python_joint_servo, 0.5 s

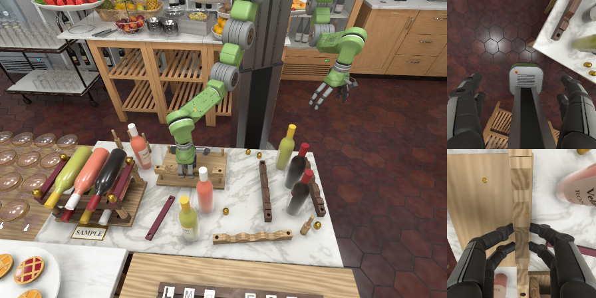R joints 50 25 6 63 142 116 117, 404 -578 84, 1 0 -100, 90 -43 1, 17, tips 18 -16 146, 18 17 146, -18 17 145, -18 -16 145. L joints -23 -41 85 69 119 149 -128, 383 69 238, 0 0 -100, 0 -100 0, 126, tips 18 74 147, 18 -74 147, -18 -74 147, -18 74 147. Torso joints 840. Base. Camera 976 -662 809, -64 26 -73, 37 93 0
right.servo_j([0.870, 0.439, 0.110, 1.101, 2.477, 2.018, 2.048])
right.gripper.move(0.017)
right.move_thumb(0.018, -0.016, 0.146)
right.move_index(0.018, 0.017, 0.146)
right.move_middle(-0.018, 0.017, 0.145)
right.move_ring(-0.018, -0.016, 0.145)
left.servo_j([-0.399, -0.720, 1.487, 1.207, 2.079, 2.599, -2.234])
left.gripper.move(0.126)
left.move_thumb(0.018, 0.074, 0.147)
left.move_index(0.018, -0.074, 0.147)
left.move_middle(-0.018, -0.074, 0.147)
left.move_ring(-0.018, 0.074, 0.147)
torso.move(0.840)
base.move(0.000, 0.000, 0.000)

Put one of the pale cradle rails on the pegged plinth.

right.servo_j([0.868, 0.448, 0.098, 1.086, 2.490, 1.994, 2.062])
right.gripper.move(0.002)
right.move_thumb(0.018, 0.014, 0.129)
right.move_index(0.018, -0.026, 0.118)
right.move_middle(-0.018, -0.025, 0.119)
right.move_ring(-0.018, 0.025, 0.119)
